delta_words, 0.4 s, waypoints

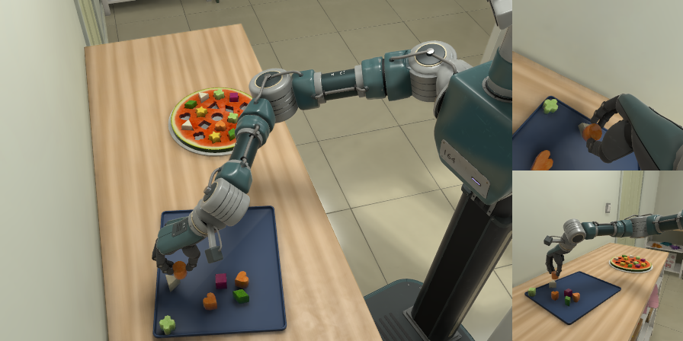R -166 978 615, -1 100 -1, -100 -1 -1, 24, tips 15 27 124, 24 65 125, 6 66 125, -10 41 57, -22 41 52. Base. Camera 1067, 0 74 67, 100 0 0

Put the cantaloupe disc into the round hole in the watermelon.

R right 8 up 3 away 102 ccw 9 close 15t501510498i498494498m500495498r499501499l500500500 B500500500
